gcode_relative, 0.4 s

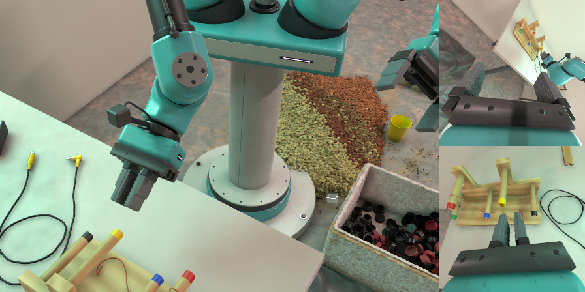R 798 -57 122, 86 -17 -48, -19 -98 1, 13. L 556 332 200, 81 -39 -43, -4 -77 63, 94. Camera 1183 182 662, -69 -18 -70, -26 97 1

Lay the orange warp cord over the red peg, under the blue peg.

T1 G91 G1 X-10.8 Y12.3 Z28.4 A0.7 B1.7 C0.6 S13.0
